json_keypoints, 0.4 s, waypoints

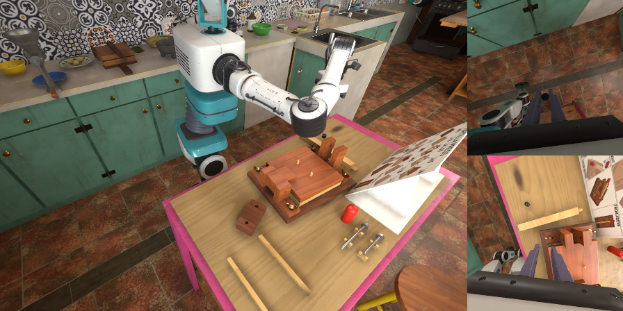R 340 -391 201, 0 0 -100, -26 -96 0, 30. L 340 390 174, 0 -1 -100, 100 2 0, 19. Base. Camera -293 -895 678, 34 65 -68, 89 -45 1
{"right": {"points": [340.3, -391.2, 321.3, 346.9, -366.9, 201.3, 333.8, -415.0, 201.2]}, "left": {"points": [339.9, 390.6, 294.1, 358.9, 390.3, 174.0, 320.2, 389.5, 174.1]}, "base": [0.0, 0.0, 0.000]}

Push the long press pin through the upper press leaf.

{"right": {"points": [339.9, -392.1, 321.4, 346.4, -367.4, 201.6, 333.3, -415.4, 201.3]}, "left": {"points": [340.0, 388.9, 294.1, 349.8, 389.7, 174.1, 329.8, 389.3, 174.1]}, "base": [0.0, 0.0, -0.167]}
